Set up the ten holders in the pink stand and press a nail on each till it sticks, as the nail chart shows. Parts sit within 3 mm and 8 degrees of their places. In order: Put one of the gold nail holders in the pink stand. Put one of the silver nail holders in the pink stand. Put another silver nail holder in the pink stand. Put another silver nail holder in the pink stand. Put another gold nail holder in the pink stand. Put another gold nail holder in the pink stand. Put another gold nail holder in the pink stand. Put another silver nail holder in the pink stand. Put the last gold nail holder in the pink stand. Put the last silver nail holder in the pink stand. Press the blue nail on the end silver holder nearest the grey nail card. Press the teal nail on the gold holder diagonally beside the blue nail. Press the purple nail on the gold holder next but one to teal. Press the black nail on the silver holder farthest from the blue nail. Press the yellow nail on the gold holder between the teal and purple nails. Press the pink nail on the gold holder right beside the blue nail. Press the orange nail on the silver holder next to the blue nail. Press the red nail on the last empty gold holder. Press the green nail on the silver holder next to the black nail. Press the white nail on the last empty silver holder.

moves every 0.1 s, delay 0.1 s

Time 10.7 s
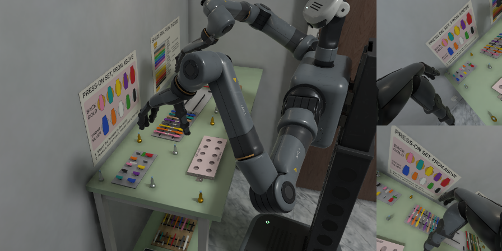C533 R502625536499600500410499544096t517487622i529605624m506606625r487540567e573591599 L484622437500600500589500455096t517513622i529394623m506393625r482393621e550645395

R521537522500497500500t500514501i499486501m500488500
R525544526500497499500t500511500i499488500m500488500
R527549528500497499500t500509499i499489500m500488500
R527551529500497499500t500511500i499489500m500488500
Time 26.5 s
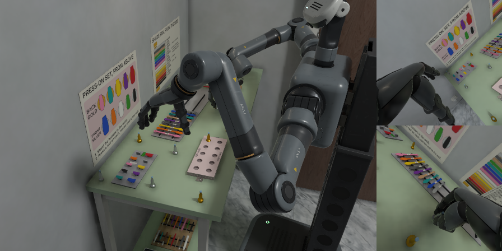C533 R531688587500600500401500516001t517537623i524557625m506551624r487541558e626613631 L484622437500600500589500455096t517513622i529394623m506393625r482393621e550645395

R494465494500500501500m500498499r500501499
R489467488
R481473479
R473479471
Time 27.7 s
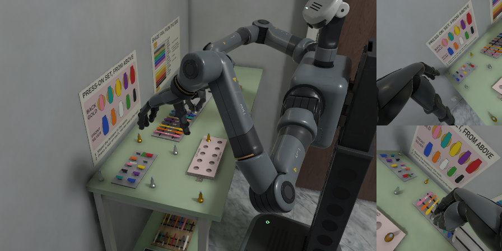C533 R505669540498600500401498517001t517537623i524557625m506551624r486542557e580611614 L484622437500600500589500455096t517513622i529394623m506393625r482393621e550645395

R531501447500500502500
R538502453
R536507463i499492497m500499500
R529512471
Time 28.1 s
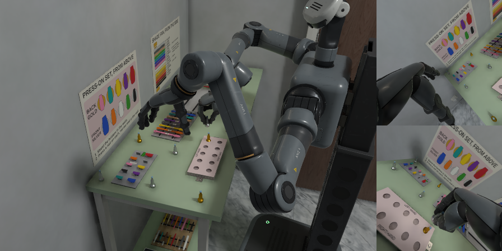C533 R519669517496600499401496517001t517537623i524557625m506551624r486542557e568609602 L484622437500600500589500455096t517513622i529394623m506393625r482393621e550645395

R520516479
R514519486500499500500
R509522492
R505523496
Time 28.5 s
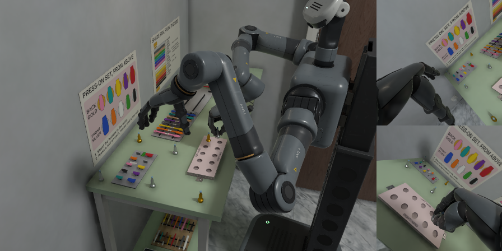C533 R527677509496600500401496516001t517537623i524557625m506551624r486542557e563612594 L484622437500600500589500455096t517513622i529394623m506393625r482393621e550645395

R503521498
R501517499
R500510500
hold
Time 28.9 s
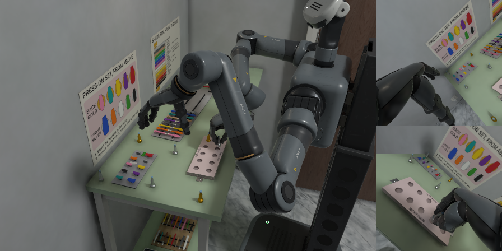C533 R528686508496600499401496516001t517537623i524557625m506551624r486542557e561616592 L484622437500600500589500455096t517513622i529394623m506393625r482393621e550645395

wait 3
R500500500
hold
hold
R501501501501500502500
R501502501501500504500
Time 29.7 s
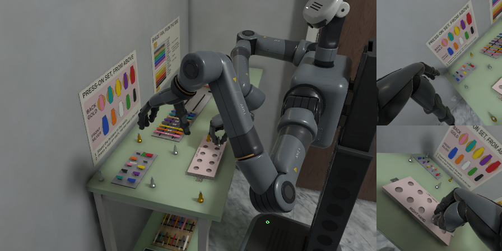C533 R528686508496600500401496516001t517537623i524557625m506551624r486542557e561616592 L484622437500600500589500455096t517513622i529394623m506393625r482393621e550645395

R500504501
R499506501
R498507502
R498506502
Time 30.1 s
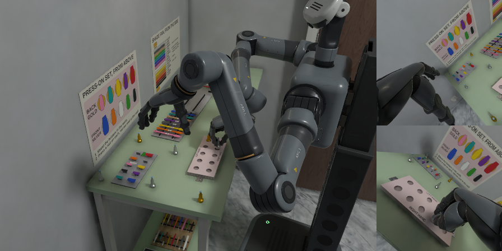C533 R528688509493600500402493516001t517537623i524557625m506551624r486542557e561616591 L484622437500600500589500455096t517513622i529394623m506393625r482393621e550645395

R499504501
R500502501
R500502501
R500503500
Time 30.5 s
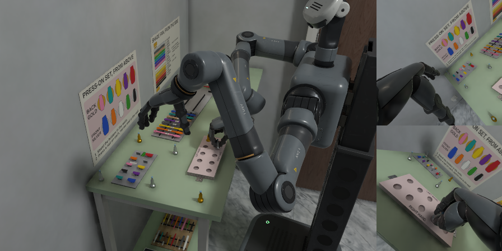C533 R527690509493600500402493516001t517537623i524557625m506551624r486542557e561617591 L484622437500600500589500455096t517513622i529394623m506393625r482393621e550645395

R500504500i499491497
R500505500
hold
hold
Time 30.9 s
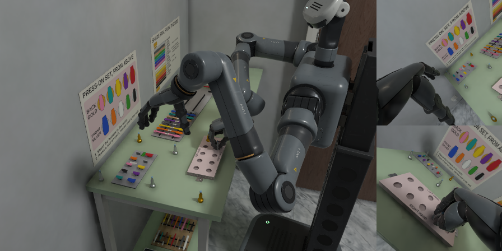C533 R527692509493600500402493516001t517537623i524557625m506551624r486542557e561618591 L484622437500600500589500455096t517513622i529394623m506393625r482393621e550645395

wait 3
Rt500504499i500495498m500500501
Rt500501500i500499500m500499500
Rt500499500i500501500m500501500
Rt500499500i500502500m500502500
Rt500498500i500502500m500503500
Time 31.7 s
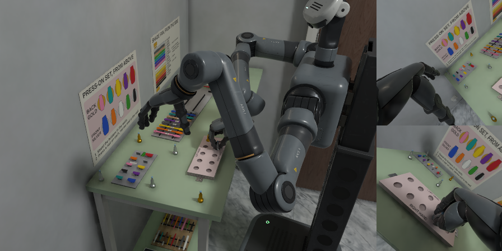C533 R527692509493600500402493516003t517535623i524558625m506551624r486542557e561618591 L484622437500600500589500455096t517513622i529394623m506393625r482393621e550645395

Rt500497500i500502500m500504500
Rt500492500i501508500m500514500r500499504
Rt500494500i501507499m500513500r500499505
Ri500504499r500499505
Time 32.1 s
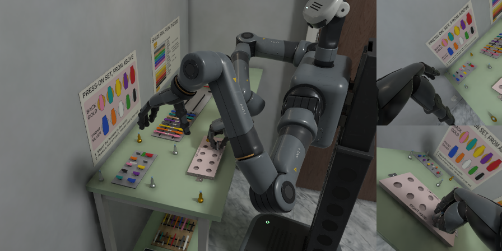C533 R527692509493600500402493516012t517531623i525562625m506557624r487542558e561618591 L484622437500600500589500455096t517513622i529394623m506393625r482393621e550645395

Ri500501500r500499505
R501495500r500499504e500500500
R500485500r500499503e501495501
R499476500r500500502e502490502
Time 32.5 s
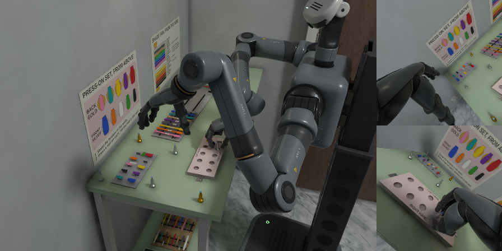C533 R527691509493600500402493516023t517528623i525567625m506566624r487540565e561618591 L484622437500600500589500455096t517513622i529394623m506393625r482393621e550645395

R499472500500500499500e503488504
R496471499500500498500
R490472499
R483475499500500499500
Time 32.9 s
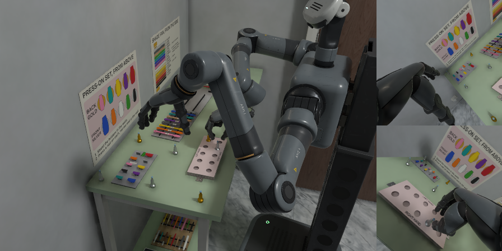C533 R526679509494600500401494516023t517527623i525567625m506567624r487540567e562613593 L484622437500600500589500455096t517513622i529394623m506393625r482393621e550645395

R475479498500500498500
R465484497
R453490496500500498500
R446496496500500498500
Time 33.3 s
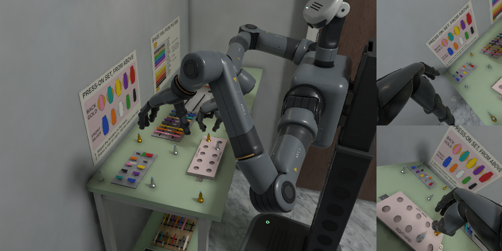C533 R516670508496600501401496516023t517527623i525567625m506567624r487540567e562610591 L484622437500600500589501455096t517513622i529394623m506393625r482393621e550645395

R446502496499500498500
R454508497
R465512498
R476516499500500500500
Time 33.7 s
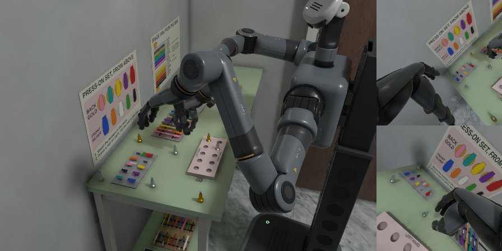C533 R493670506500600500401500516023t517527623i525567625m506567624r487540567e558612583 L484622437500600500589500455096t517513622i529394623m506393625r482393621e550645395

R485520499
R491522499e498514495
R496521500e499514498
R499515500
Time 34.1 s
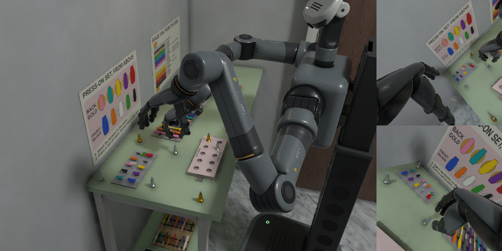C533 R485678506501600500401501516023t517527623i525567625m506567624r487540567e556617578 L484622437500600500589500455096t517513622i529394623m506393625r482393621e550645395

hold
hold
hold
hold
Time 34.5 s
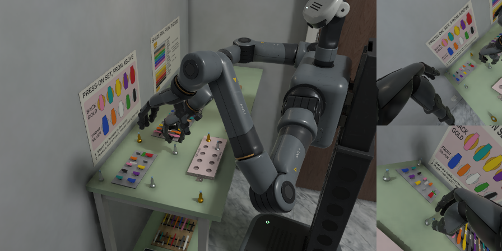C533 R485682506500600500401500516023t517527623i525567625m506567624r487540567e556620578 L484622437500600500589500455096t517513622i529394623m506393625r482393621e550645395

hold
R501508500
R501516500
R501519500
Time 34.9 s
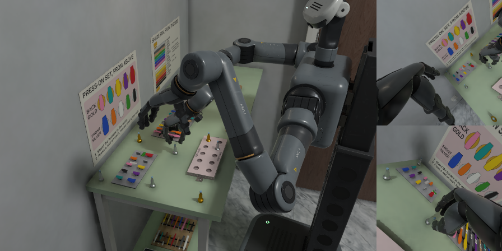C533 R485684506500600500401500516023t517527623i525567625m506567624r487540567e556620578 L484622437500600500589500455096t517513622i529394623m506393625r482393621e550645395

R500517500
R500515500
R501513501
R501508501
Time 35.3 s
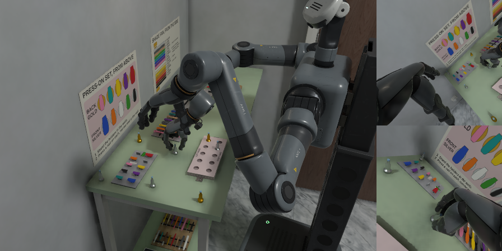C533 R485692506500600500401500516023t517527623i525567625m506567624r487540567e556623577 L484622437500600500589500455096t517513622i529394623m506393625r482393621e550645395

R500502500
hold
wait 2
Rt500504500i500495500m500496500
hold
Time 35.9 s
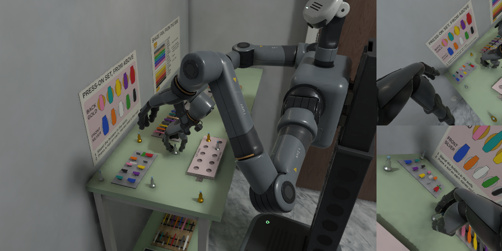C533 R485693506500600500401500516022t517528623i525566625m506566624r487540567e556624577 L484622437500600500589500455096t517513622i529394623m506393625r482393621e550645395

Rt500504500i499495500m500496500
Rt500504500i499495500m500496500
Rt500504500i499495500m500496500
Rt500504500i499494500m500496500
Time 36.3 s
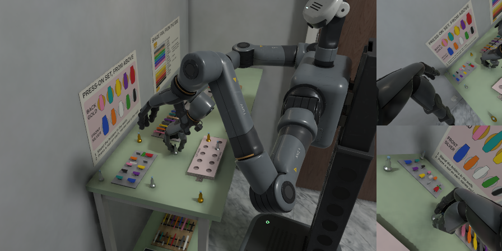C533 R485693506500600500401500516011t517533623i525560625m506561624r487540567e556624577 L484622437500600500589500455096t517513622i529394623m506393625r482393621e550645395

Rt500504500i499494500m500496500
Rt500499500i500499499m500496500
Ri500500499m500498500
Rt501505499i500496499
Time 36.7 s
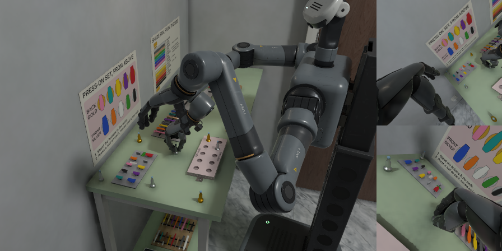C533 R485693506500600500401500516006t516534624i524556625m506557625r487540567e556624577 L484622437500600500589500455096t517513622i529394623m506393625r482393621e550645395

R500499500t501510498i500494499m500499499r500500497
R500497500t501508498
R500492500500500501500t501507497m500498498r500500497
R500487500t501507498r500500497
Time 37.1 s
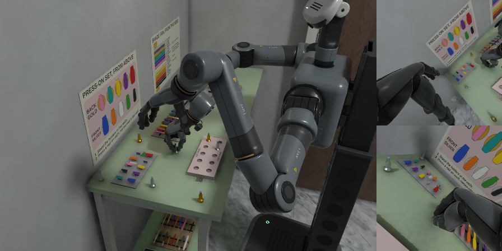C533 R485692506500600500401500516003t517536623i524555625m506557624r487541564e556624577 L484622437500600500589500455096t517513622i529394623m506393625r482393621e550645395

R501480500m500497499r500500497
R501472500r500500497
R505466499500500501500i500495498r500500497
R512465497
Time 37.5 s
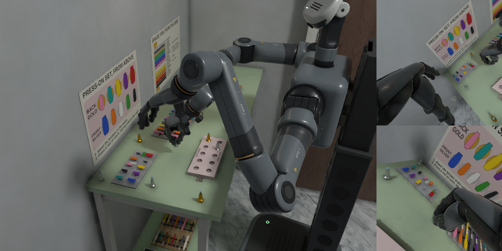C533 R486682506499600500401499516003t517536623i524554625m506557624r487541560e556620578 L484622437500600500589500455096t517513622i529394623m506393625r482393621e550645395

R522470496500500501500t501508498r500501498
R533476493t501509497i500494498m500497498r500501498e504487509
R544485490500500501500t501510497m500496498e504491509
R553493488r500501499e503492506
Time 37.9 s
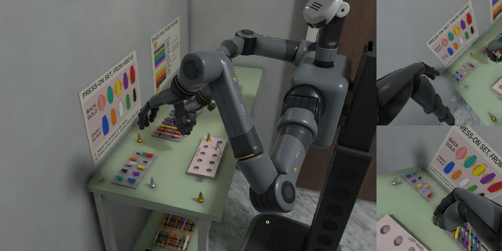C533 R497670503497600500401497516003t517537623i524554625m506557624r487542558e558612582 L484622437500600500589500455096t517513622i529394623m506393625r482393621e550645395

R554502488500500501500t501509497e501495501
R546510490e499501497
R535516493
R524519495t501507498m500497499
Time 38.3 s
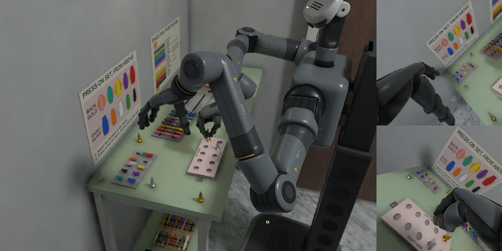C533 R518672498495600499401495516002t516537623i524554625m506557624r486542557e558610583 L484622437500600500589500455096t517513622i529394623m506393625r482393621e550645395

R515521497t501506498i500495498r500501499
R509523498
R505522499
R502520500m500498499
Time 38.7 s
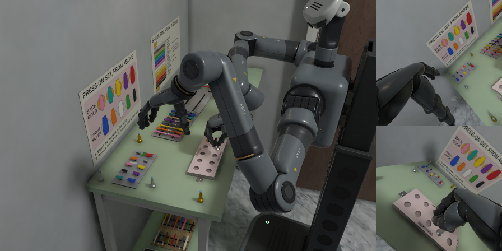C533 R524682497495600499401496516003t516536623i524554625m506557624r486543556e557615581 L484622437500600500589500455096t517513622i529394623m506393625r482393621e550645395

R501514500
R501507500
hold
hold
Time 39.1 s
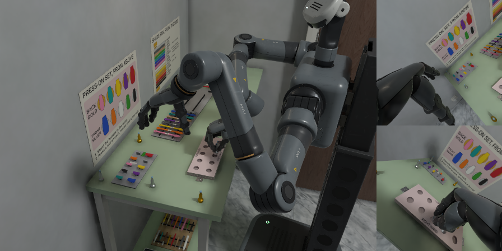C533 R525686497496600499401496516003t516536623i524554625m506557624r486543556e557616580 L484622437500600500589500455096t517513622i529394623m506393625r482393621e550645395

hold
hold
Rt501508498i500495498m500497499
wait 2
R499500499i500494498
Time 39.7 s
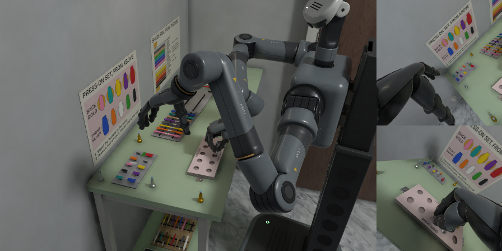C533 R525686497496600499401496516003t516536623i524554624m506557624r486543556e557616581 L484622437500600500589500455096t517513622i529394623m506393625r482393621e550645395

R498501499
R498504500
R498506501
R499505502
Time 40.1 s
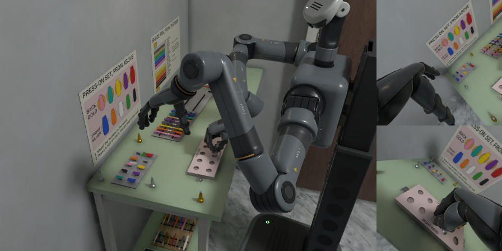C533 R524687497496600499401496516003t516536623i524554625m506557624r486543556e557617580 L484622437500600500589500455096t517513622i529394623m506393625r482393621e550645395

R499504502
R499503501
R499503501
R500503501
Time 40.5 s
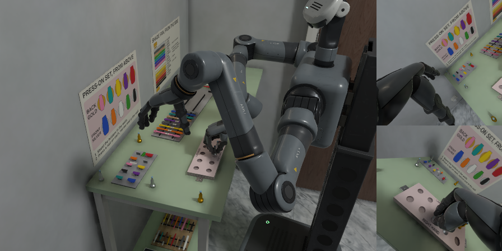C533 R523689497496600499401496516003t516536623i524554625m506557624r486543556e557618580 L484622437500600500589500455096t517513622i529394623m506393625r482393621e550645395

R500503500
R500504500t501509497m500497498
R500505500
hold
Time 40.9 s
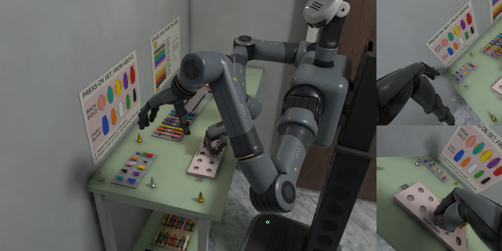C533 R523691497496600499401496516003t516536623i524554625m506557624r486543556e557618580 L484622437500600500589500455096t517513622i529394623m506393625r482393621e550645395

R500501500
hold
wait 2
Rt501504499i500497499m500498499
Rt500501500i500499500m500499500
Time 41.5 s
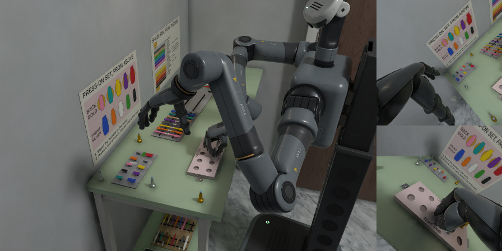C533 R523691497496600499401496516003t516536623i524554625m506557624r486543556e557619580 L484622437500600500589500455096t517513622i529394623m506393625r482393621e550645395

Rt500499500i500501500m500501500
Rt500499500i500502500m500502500
Rt500498500i500503500m500503500
Rt500497500i500503500m500503500
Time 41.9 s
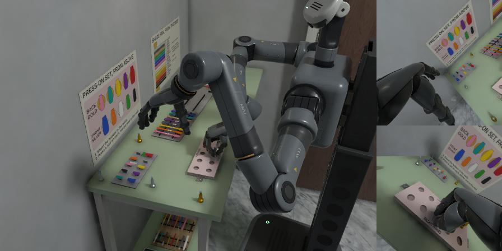C533 R523691497496600499401496516006t516534624i524555625m506559624r486543556e557619580 L484622437500600500589500455096t517513622i529394623m506393625r482393621e550645395

Rt500492500i501510500m500507500r500498504
Rt501494500r500499505
Rt501497500r500499505
Rr500499506
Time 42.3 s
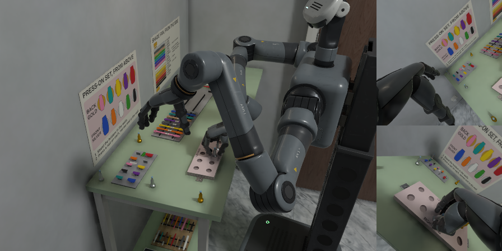C533 R523691497496600499401496516021t516528624i525565625m506565624r487542560e557619580 L484622437500600500589500455096t517513622i529394623m506393625r482393621e550645395

R501494500500501500500
R501485500r500499504
R500476500500502500500
R499471502501503500500e501490501
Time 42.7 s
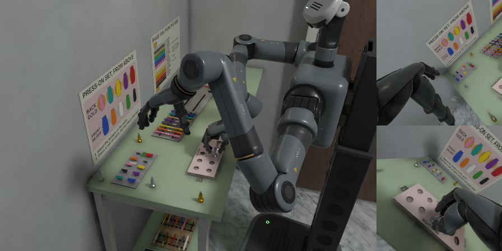C533 R524687497496600499402496517022t517528624i525566625m506566624r487540566e557617580 L484622437500600500589500455096t517513622i529394623m506393625r482393621e550645395

R497471505501503500500
R495473509500503500500
R493475516
R490478522500502500500
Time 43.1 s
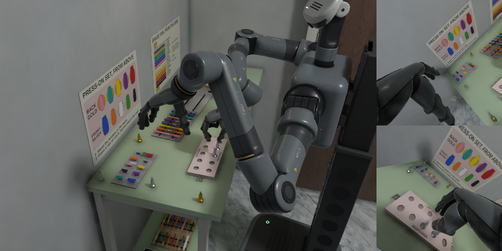C533 R522675500495600500402495522022t517528624i525566625m506566624r487540566e558612582 L484622437500600500589500455096t517513622i529394623m506393625r482393621e550645395

R485482531500504499500
R480484541500505499500
R477487550500505499500
R476491556500505500500
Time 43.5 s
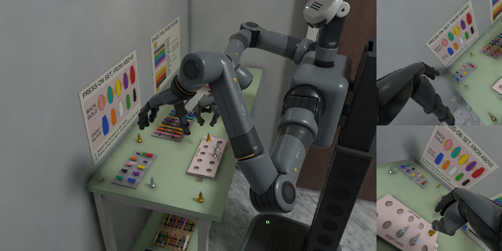C533 R515667516496600500404496527022t517528624i525566625m506566624r487540566e563608593 L484622437500600500589501455096t517513622i529394623m506393625r482393621e550645395

R478492560500505500500
R482492562500505499500
R486492563500506499500
R492492564500506500500
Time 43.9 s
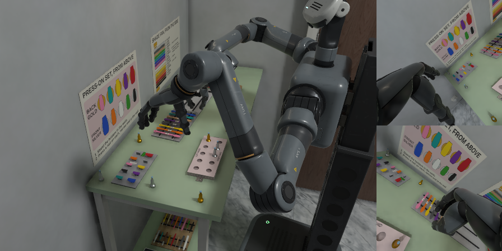C533 R505663546497600500407497536022t517528624i525566625m506566624r487540566e579607612 L484622437500600500589501455096t517513622i529394623m506393625r482393621e550645395

R499492564500506500500
R506492564500505500500
R512491562500505500500
R519491561500506499500
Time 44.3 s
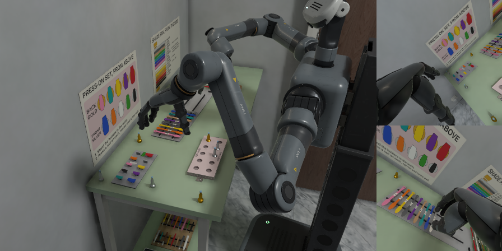C533 R506659571497600500409497542022t517528624i525566625m506566624r487540566e592606621 L484622437500600500589500455096t517513622i529394623m506393625r482393621e550645395

R525492559500506499500
R530492556500505499500
R535492554500505499500
R538492552500506499500
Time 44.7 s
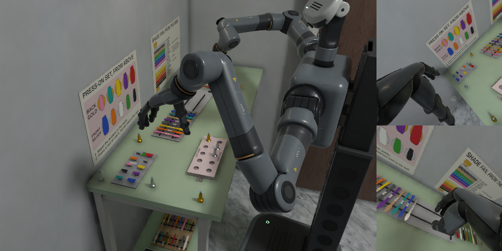C533 R518656596498600500413498550022t517528624i525566625m506566624r487540566e615604628 L484622437500600500589500455096t517513622i529394623m506393625r482393621e550645395

R542492549500506499500
R545493545500506499500
R547493543500506499500
R549493541500505499500
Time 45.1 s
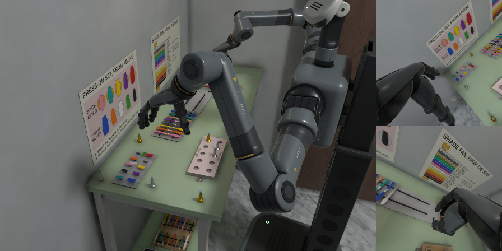C533 R537653617499600500418499557022t517528624i525566625m506566624r487540566e641601627 L484622437500600500589500455096t517513622i529394623m506393625r482393621e550645395

R551493539500505499500
R552494538500506500500
R548496535499505500500e542493468
R541498530499503499500e531498474
